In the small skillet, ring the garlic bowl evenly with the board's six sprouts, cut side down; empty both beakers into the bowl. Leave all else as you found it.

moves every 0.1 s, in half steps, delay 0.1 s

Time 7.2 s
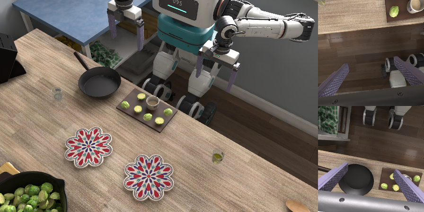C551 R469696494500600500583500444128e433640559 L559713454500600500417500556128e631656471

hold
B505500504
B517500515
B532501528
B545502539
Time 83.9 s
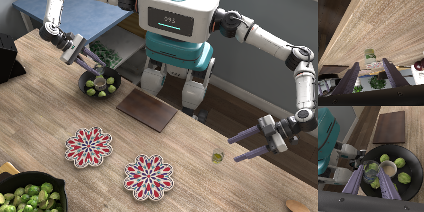C551 R440729485571570492454537419042e390674566 L571729384419557488514500401066e642688465

R507502503537540511500
R510500500536542509500
R510498498535542509500
R510498498534542507500
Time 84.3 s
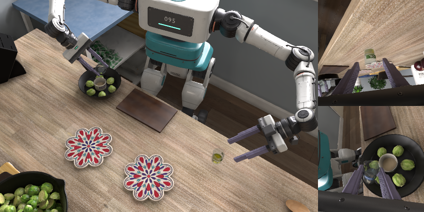C551 R441729486562578492430550449042e391672566 L571729384419557488514500401066e642688465

R512498498531540504500
R510498498525534503500
R508498498519526502500
R505498497515522501500
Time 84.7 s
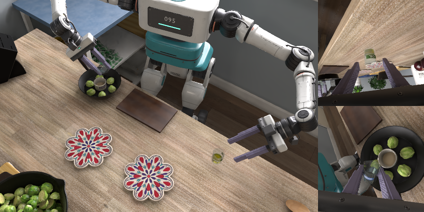C551 R444729485556582493418555483042e391670563 L571729384419557488514500401066e642688465

R505498495514522499500
R505498495514520499500
R505498495514520499500
R505498495514522497500
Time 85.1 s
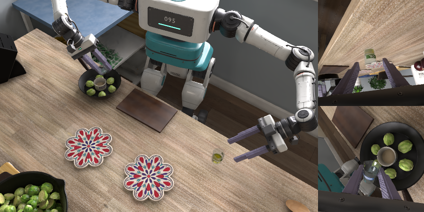C551 R445729485555583494417555503042e391669562 L571729384419557488514500401066e642688465

R505498495513522495500
R505498495513520493500
R505500495513520493500
R505500493515520493500
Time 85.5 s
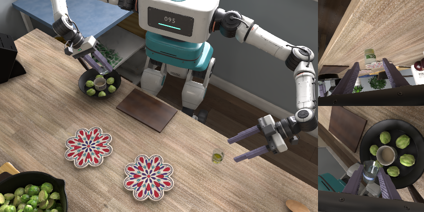C551 R446728483557582493421557522042e391668561 L571729384419557488514500401066e642688465

R505500493514518491500
R505500493512518489500
R503498493512520489500
R503498493514518489500
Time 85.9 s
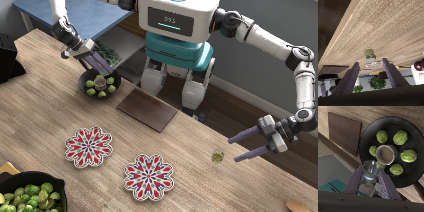C551 R447728482561579493429558540042e390668560 L571729384419557488514500401066e642688465

R503498493514516487500
R503498493514516487500
R501498494514518487500
R501498494513516485500
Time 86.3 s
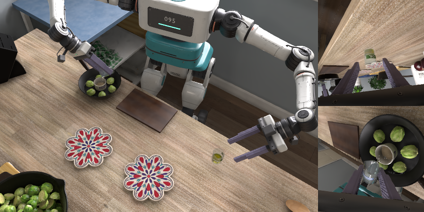C551 R448728480567574493441559555042e390669559 L571729384419557488514500401066e642688465

R501498494513514485500
R499498494513514483500
R499498494513514483500
R496498493514514481500
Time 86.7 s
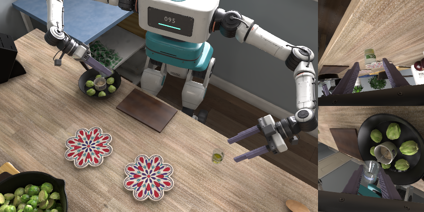C551 R448727479574566492455559567042e390670558 L571729384419557488514500401066e642688465

R496498491516514476500
R494498491517514472500
R494496493518514468500
R494494493520512465500
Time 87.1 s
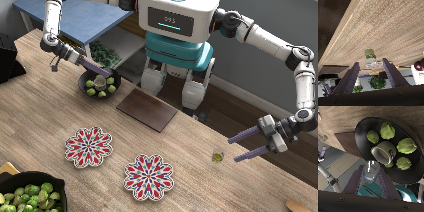C551 R447727477584553490473557578042e390672556 L571729384419557488514500401066e642688465

R493492493518510468500
R493494495513508475500
R495496497509504482500
R500498498504502491500
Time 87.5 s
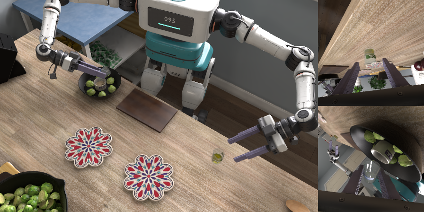C551 R445726476594534489492550586042e389676553 L571729384419557488514500401066e642688465

hold
hold
hold
hold
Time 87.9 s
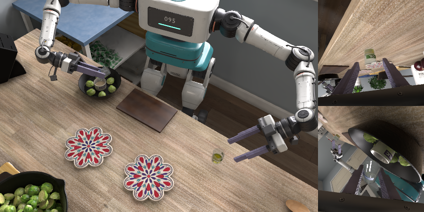C551 R445725475595530489495549587042e389676552 L571729384419557488514500401066e642688465

hold
hold
hold
hold
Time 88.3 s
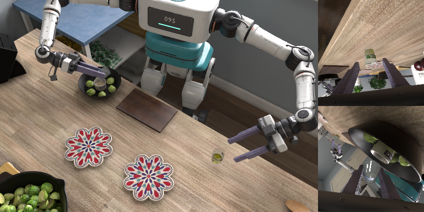C551 R445725475595530489495549587042e389676552 L571729384419557488514500401066e642688465

R500500500500500502500
R503500504495496513500
R507500507485490527500
R511500514471478547500
